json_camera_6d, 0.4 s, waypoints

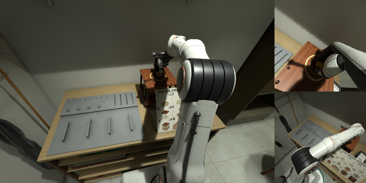R 160 -142 879, -1 74 67, -16 -66 73, 21, tips 20 46 176, 34 87 179, 9 89 177, -14 58 81, -31 58 73. Base. Camera 1568, 0 -74 -67
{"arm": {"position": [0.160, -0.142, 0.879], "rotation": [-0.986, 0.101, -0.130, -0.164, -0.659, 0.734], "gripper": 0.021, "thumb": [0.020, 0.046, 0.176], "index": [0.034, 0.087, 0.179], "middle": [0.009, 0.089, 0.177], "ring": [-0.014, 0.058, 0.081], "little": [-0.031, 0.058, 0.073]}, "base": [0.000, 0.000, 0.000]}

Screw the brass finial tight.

{"arm": {"position": [0.159, -0.142, 0.878], "rotation": [-0.970, -0.163, 0.180, 0.243, -0.651, 0.719], "gripper": 0.006, "thumb": [0.024, 0.060, 0.172], "index": [0.033, 0.079, 0.176], "middle": [0.009, 0.082, 0.175], "ring": [-0.014, 0.060, 0.080], "little": [-0.030, 0.058, 0.073]}, "base": [0.000, 0.000, 0.000]}
